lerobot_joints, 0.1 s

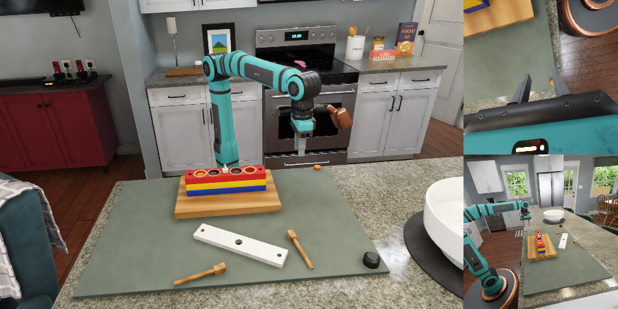R joints -47 -9 101 0 88 -61, 404 362 115, 0 -1 -100, -95 -31 0, 40. Base. Camera 1345 391 610, -84 -25 -48, -25 97 -5
{"j1.pos": -46.7, "j2.pos": -9.4, "j3.pos": 101.4, "j4.pos": -0.4, "j5.pos": 88.0, "j6.pos": -61.2, "grip.pos": 37, "forward.pos": 0.0, "left.pos": 0.0, "turn_left.pos": 0.0}

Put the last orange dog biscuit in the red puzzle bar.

{"j1.pos": -54.0, "j2.pos": -7.8, "j3.pos": 102.9, "j4.pos": 0.1, "j5.pos": 84.8, "j6.pos": -54.0, "grip.pos": 37, "forward.pos": -0.1, "left.pos": -0.1, "turn_left.pos": 0.0}
